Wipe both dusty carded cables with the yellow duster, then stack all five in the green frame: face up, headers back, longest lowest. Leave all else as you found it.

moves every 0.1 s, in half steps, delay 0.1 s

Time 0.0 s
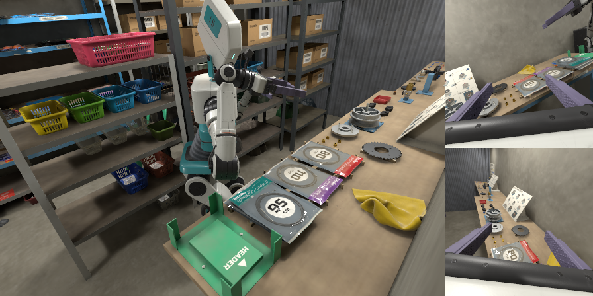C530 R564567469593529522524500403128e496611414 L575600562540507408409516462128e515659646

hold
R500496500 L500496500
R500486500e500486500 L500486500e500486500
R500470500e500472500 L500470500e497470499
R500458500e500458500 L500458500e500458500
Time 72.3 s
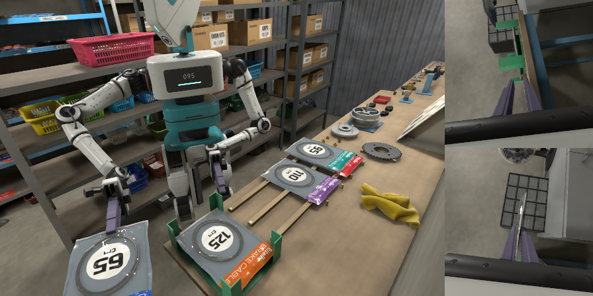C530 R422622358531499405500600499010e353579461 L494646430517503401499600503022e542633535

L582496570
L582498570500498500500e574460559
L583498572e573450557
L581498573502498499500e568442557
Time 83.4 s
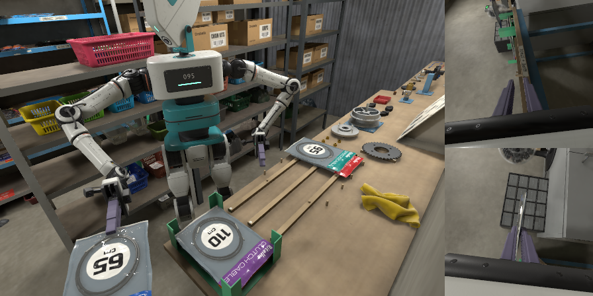C530 R422622358531499405500600499010e353579461 L538650477494501400500600501022e585593565

L577494575500488500500
L577490575500488500500
L577490575499486498500
L577490575497486499500
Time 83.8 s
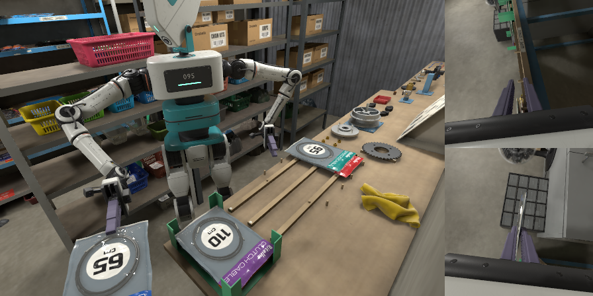C530 R422622358531499405500600499010e353579461 L555648493502501400500600501022e587582570

L577488575498486501500
L577488575500484500500
L576490571500484500500
L569494554497486499500
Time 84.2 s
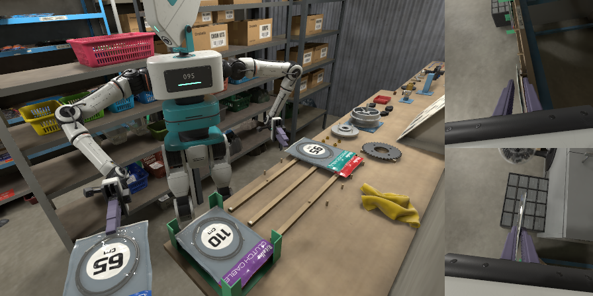C530 R422622358531499405500600499010e353579461 L572646510512501401500600501022e588575573

L557498536497490499500
L532500517500494500500
L511500503
L502500499
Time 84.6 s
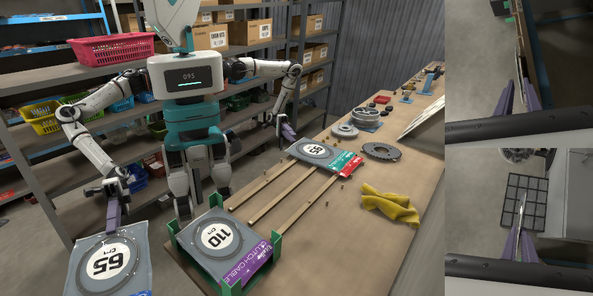C530 R422622358531499405500600499010e353579461 L582645517518501402500600501022e588573574

hold
L500500496
L501500481
L505500466
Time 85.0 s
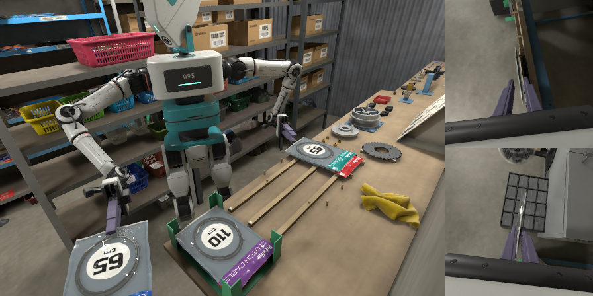C530 R422622358531499405500600499010e353579461 L582645516518501402500600501022e588573573

L508500460
L508500460
L507500458
L507500462
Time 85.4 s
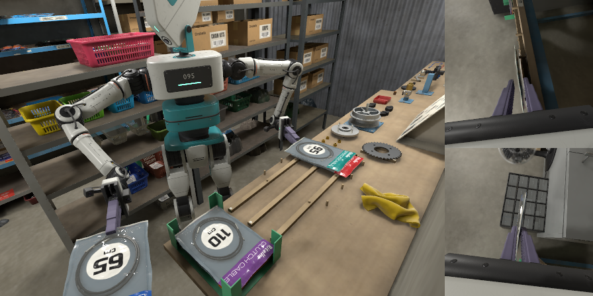C530 R422622358531499405500600499010e353579461 L584645507518500402500600500022e588572573

L506498477
hold
L500500500
L498500501500500500478
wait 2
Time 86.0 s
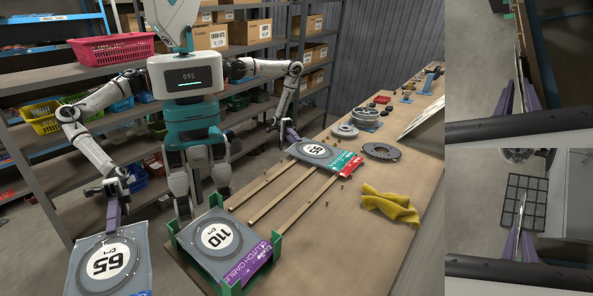C530 R422622358531499405500600499010e353579461 L584645503518501402500600501022e588572572

hold
hold
hold
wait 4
L499464498
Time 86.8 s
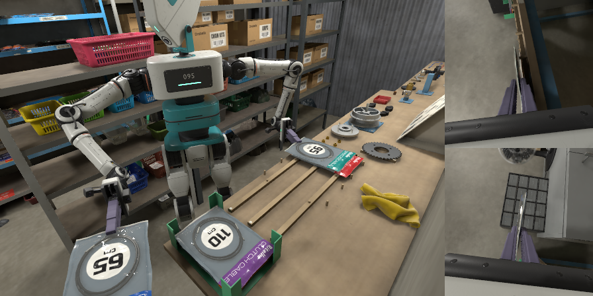C530 R422622358531499405500600499010e353579461 L584645503518501402500600501010e588572572

L494430492
L472422472497500499500
L451434449
L435458432
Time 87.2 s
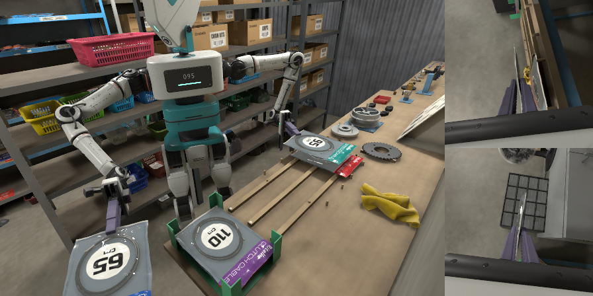C530 R422622358531499405500600499010e353579461 L580632499519501402500600501010e589561572

L428478423
L423486421
L422488419
L422488419
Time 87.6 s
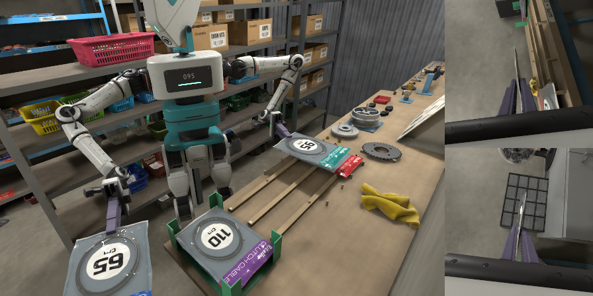C530 R422622358531499405500600499010e353579461 L565627482519500402500600500010e589565572

L423488421
L423488421500502500500e492580463
L423488421
L422488419
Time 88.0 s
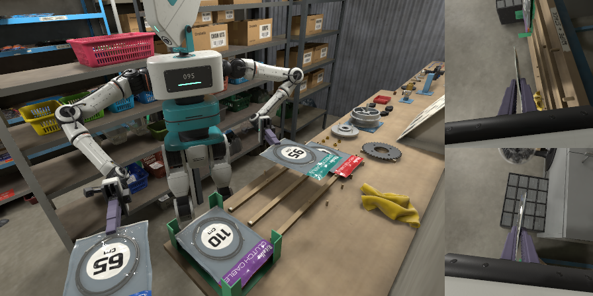C530 R422622358531499405500600499010e353579461 L548625464519500402500600500010e588581567

L422490419
L422488419
L423488421500502500500
L423490421e448566417
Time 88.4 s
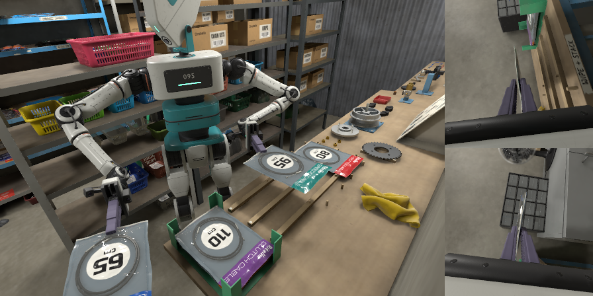C530 R422622358531499405500600499010e353579461 L531622446518500402500600500010e581602553

L422490419e442558411
L423492418
L424494420
L423494421
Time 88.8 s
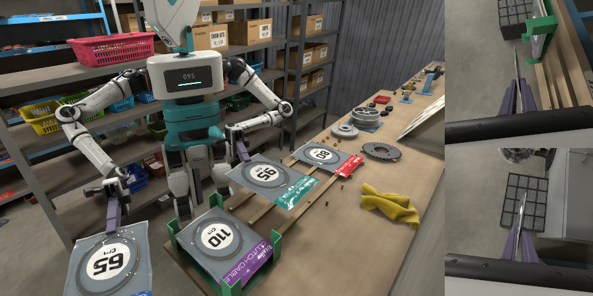C530 R422622358531499405500600499010e353579461 L514620428518501402500600500010e569615534

L423496421e423522423
L422500419e422512424
L422500419e420508429
L423502421e417502435
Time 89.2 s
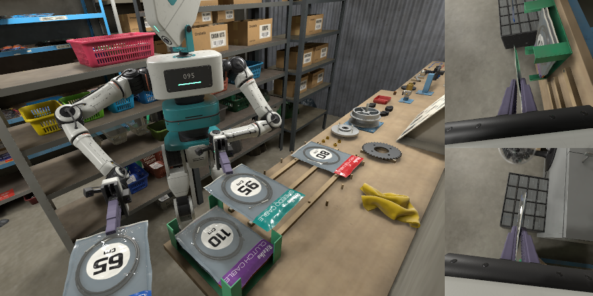C530 R422622358531499405500600499010e353579461 L497619410518500402500600500010e552621517

L425502422e416494438
L426504423e415488445
L432512430e418486455
L454530452e441492474
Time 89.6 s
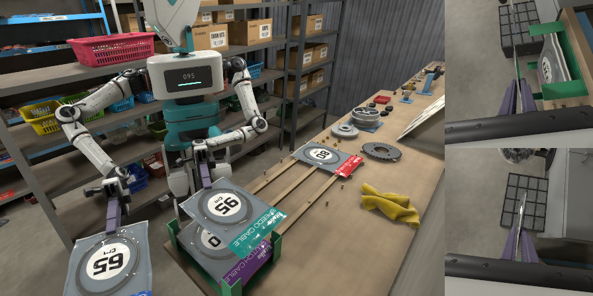C530 R422622358531499405500600499010e353579461 L481620393518500402500600500010e533620503

L479544477e467500493
L495534494
hold
hold
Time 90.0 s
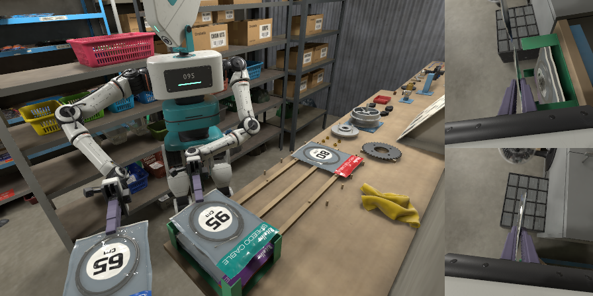C530 R422622358531499405500600499010e353579461 L476626388518500402500600500010e523619500

L502502499
hold
hold
L500504500
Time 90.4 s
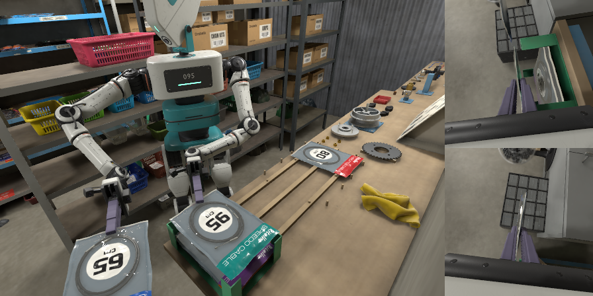C530 R422622358531499405500600499010e353579461 L476626388518501402500600501010e523619500

L501512497
L502528499501500502500
L500540500
L500544500502500504500
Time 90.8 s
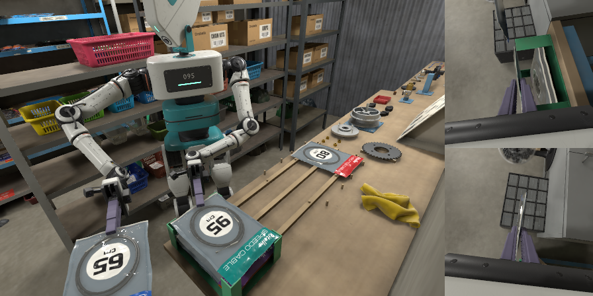C530 R422622358531499405500600499010e353579461 L476631387518502402499600502010e523620500

L498542501505500504510
L501526502503500501506
hold
hold
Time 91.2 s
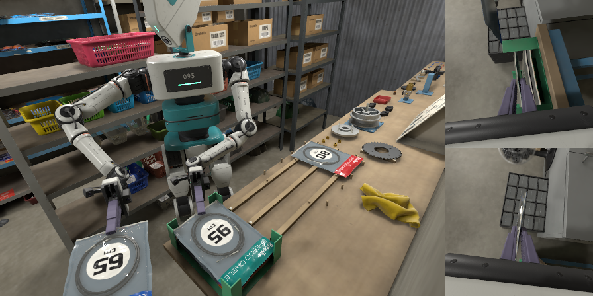C530 R422622358531499405500600499010e353579461 L476638387518504402497600503010e520621502

hold
L500500500500500500500
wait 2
L495500534e515508512
L490500571e526520527
L488500590e528528540
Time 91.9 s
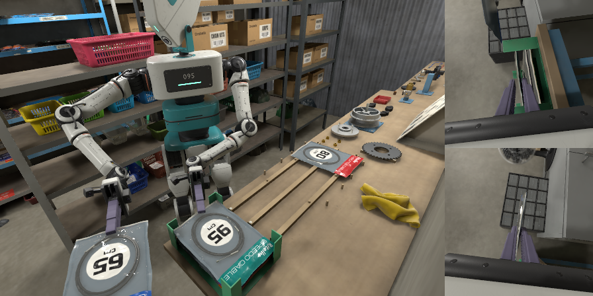C530 R422622358531499405500600499010e353579461 L476638390518504402497600503016e522622503

L494500593500500500506e528528544
L522502590e548524549
L552504586e567516555
L570506583e580508558
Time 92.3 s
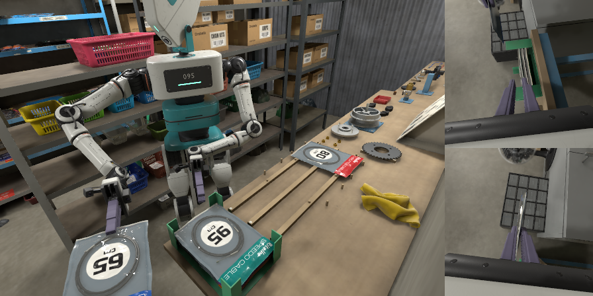C530 R422622358531499405500600499010e353579461 L476638410517504402497600504016e530627512

L579504578500498500500e585498559
L585504575e586490561
L586504575499500498500
L585506575501500497500
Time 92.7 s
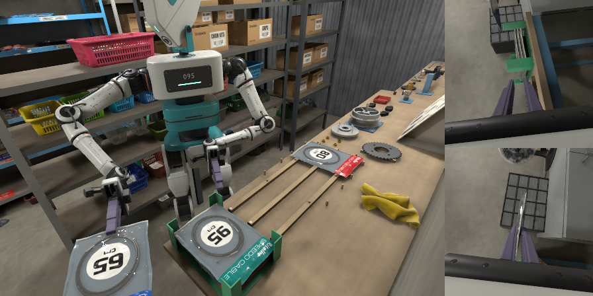C530 R422622358531499405500600499010e353579461 L492639427517505402496600504022e548627525

L584504574
L584504574e573458566
L585504575e572448564
L585506575e566442565
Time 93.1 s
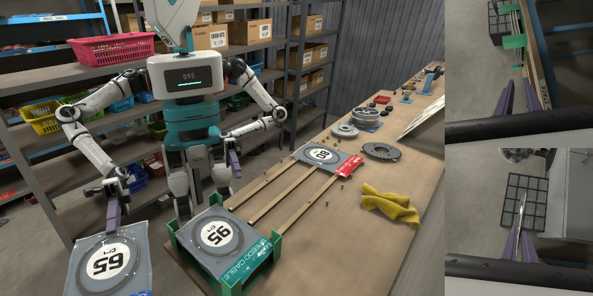C530 R422622358531499405500600499010e353579461 L510640444517506402498600505022e566620541

L584504574500498500500
L584504574
L584504574
L584506574501500497500
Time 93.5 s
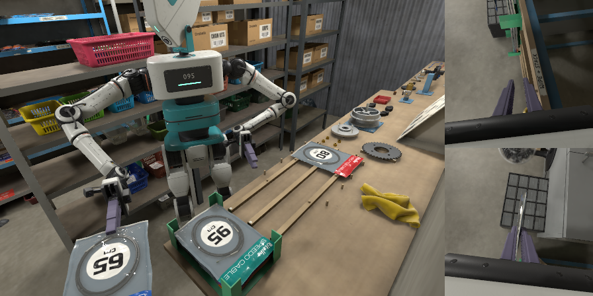C530 R422622358531499405500600499010e353579461 L528641461517506402497600506022e579606555

L584504574
L584504574
L582506575
L582504575
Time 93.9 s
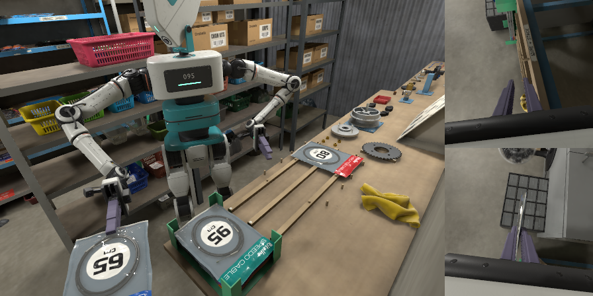C530 R422622358531499405500600499010e353579461 L546642477517507402498600507022e586588567

L584504574
L584504574502498499500
L584504574
L584506574
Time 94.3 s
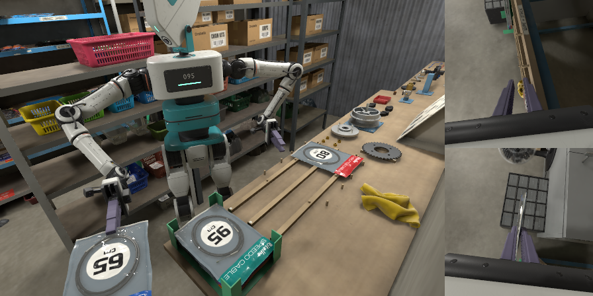C530 R422622358531499405500600499010e353579461 L564643494517508402498600507022e588573572

L580506571500500500500
L572508555
L561510534
L534506514
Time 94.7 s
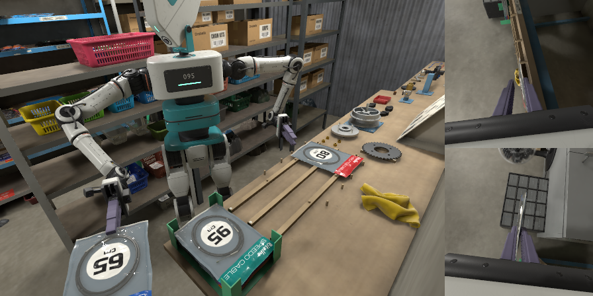C530 R422622358531499405500600499010e353579461 L581644509516508402498600508022e589566573

L511502503
hold
hold
L501504488
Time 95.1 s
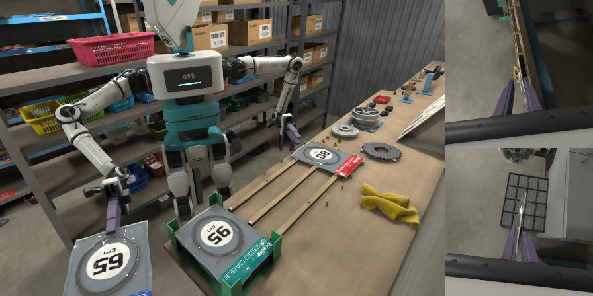C530 R422622358531499405500600499010e353579461 L586645511517508402498600508022e589566573

L504508478
L506508472
L504506473
L504504473
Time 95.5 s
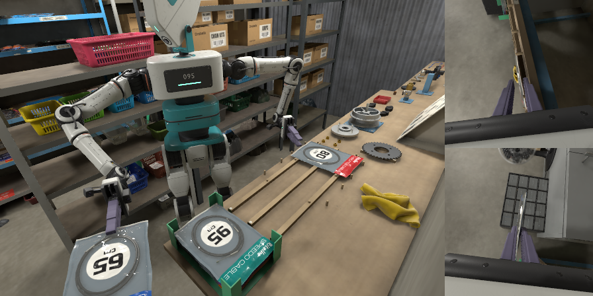C530 R422622358531499405500600499010e353579461 L587646507517508402499600508022e589567573

L504502473
L504500473
L505498475
L504488482499500503500
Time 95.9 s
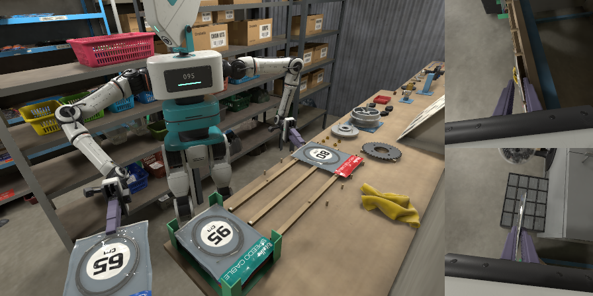C530 R422622358531499405500600499010e353579461 L587647501517508402499600508022e589568572

L503480492498500505500
L504480495499500507500
L508486494498500505500
L510492488499500503500
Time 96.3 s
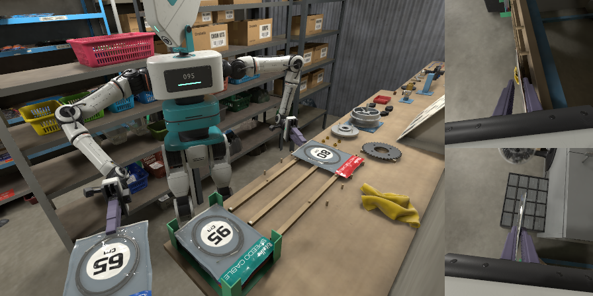C530 R422622358531499405500600499010e353579461 L588644498517508402495600507022e589565572

L513498486
L509500491
hold
hold
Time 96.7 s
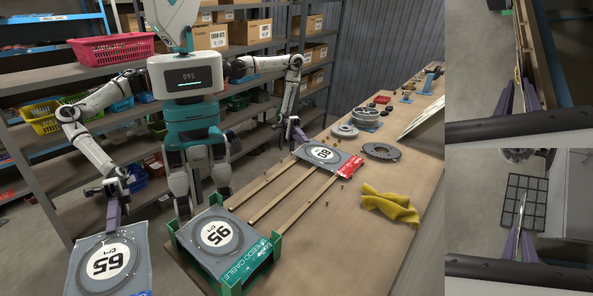C530 R422622358531499405500600499010e353579461 L591643496517508402494600507022e589564572

L500500500500500500478
hold
hold
hold
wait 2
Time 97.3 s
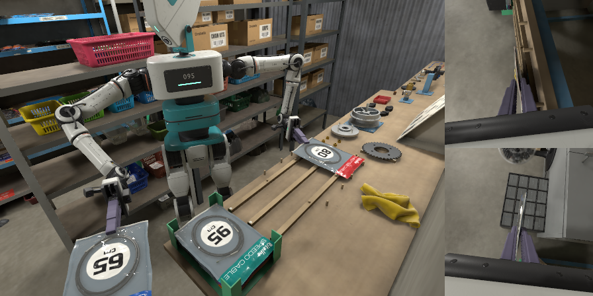C530 R422622358531499405500600499010e353579461 L591643496517508402494600507010e589564572

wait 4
L496462500495500496500
L487426498491500491500
L467420479488500490500e496460509
L446434456489502492500e496484509
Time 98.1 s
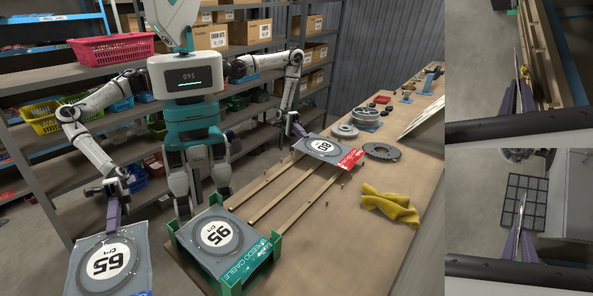C530 R422622358531499405500600499010e353579461 L589633495517504402498600504010e589558573

L431458437
L422480428
L418490425
L420492424
